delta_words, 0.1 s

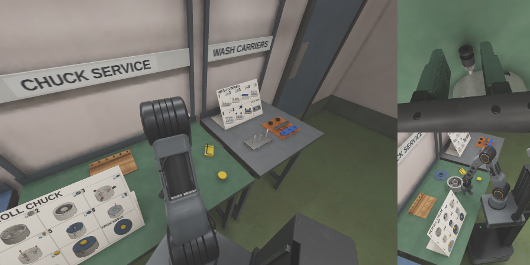R -121 702 409, 0 100 0, -99 0 11, 38. Base. Head -59 41. Camera 765, 0 65 76, 100 0 0

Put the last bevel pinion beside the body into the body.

R right 0 tipaway 0 B500500500
